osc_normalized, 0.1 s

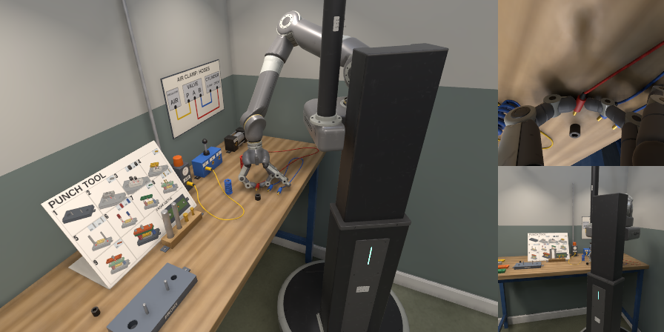R 177 355 3, -18 -2 -98, 3 -100 2, 12, tips 0 -20 157, 30 123 158, 0 15 159, -30 124 157. Base. Camera -840 387 693, 87 0 -50, -3 -100 -6

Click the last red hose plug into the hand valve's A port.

[0.000, 0.000, 0.000, 0.000, 0.000, 0.000, 1.00, 0.000, 0.031, -0.022, 0.000, -0.023, 0.018, 0.000, -0.041, -0.037, 0.000, -0.011, 0.007, 0.000, 0.000, 0.000]
